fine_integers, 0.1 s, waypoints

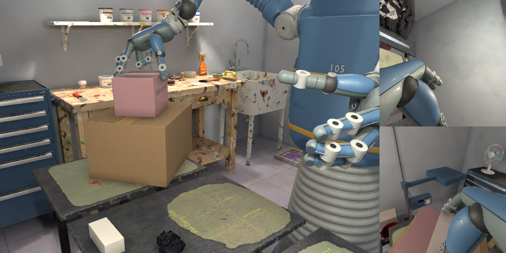R 675 -470 360, 33 28 -90, 67 -74 1, 150, tips 27 -14 197, 42 162 200, 10 161 200, -19 69 90. L 728 260 390, 87 -49 8, -48 -78 40, 154, tips 26 17 196, 37 -167 199, 7 -168 200, -22 -169 194. Camera 1232 586 524, -57 -77 -30, -80 60 0
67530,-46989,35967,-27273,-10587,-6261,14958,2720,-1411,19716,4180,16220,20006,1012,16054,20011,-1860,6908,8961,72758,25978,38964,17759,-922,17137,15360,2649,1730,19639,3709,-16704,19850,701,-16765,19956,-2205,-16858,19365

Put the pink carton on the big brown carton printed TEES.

67620,-47063,35398,-27331,-10522,-6092,13530,2898,1854,20241,3973,14928,20304,1103,14962,20013,-1855,6816,9042,72843,25985,38947,17752,-916,17138,15360,2642,1728,19639,3709,-16702,19851,700,-16764,19956,-2208,-16858,19365
